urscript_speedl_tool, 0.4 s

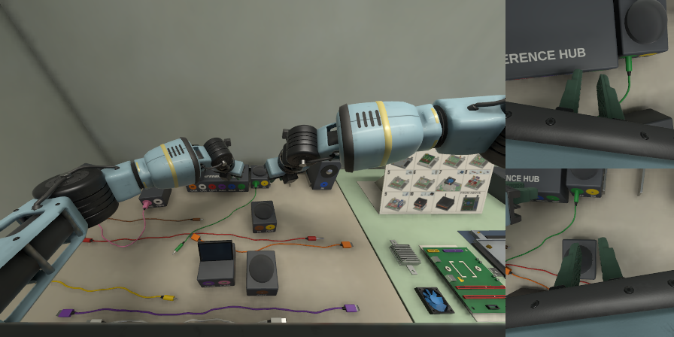R 79 384 408, -14 88 46, 96 0 29, 24. L -75 473 512, 15 88 46, 95 -1 -30, 21. Base. Head 0 40. Camera 589, 0 64 76, 100 0 0

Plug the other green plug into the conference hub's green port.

speedl(in_tool([0.000, 0.000, 0.000, 0.00, 0.00, 0.00]), a=5) # right
rq_move(200) # right
speedl(in_tool([-0.022, -0.006, -0.009, -0.14, 0.00, 0.27]), a=5) # left
rq_move(163) # left
set_base([0.000, 0.000, 0.000])
set_head([0.00, 0.00])
